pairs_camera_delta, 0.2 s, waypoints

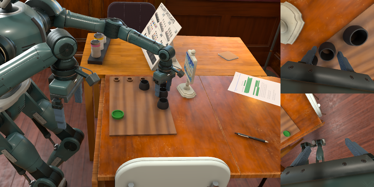R -198 50 806, -4 81 58, -20 56 -80, 110. L 111 -12 1402, -4 81 58, -74 37 -57, 67. Base. Camera 838, 5 -81 -58

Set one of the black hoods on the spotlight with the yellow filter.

L: position x=+0 y=+4 z=+3 rotation rx=+0.0 ry=+0.1 rz=-0.1 | base forward=+0 left=+0 turn_left=+0.0
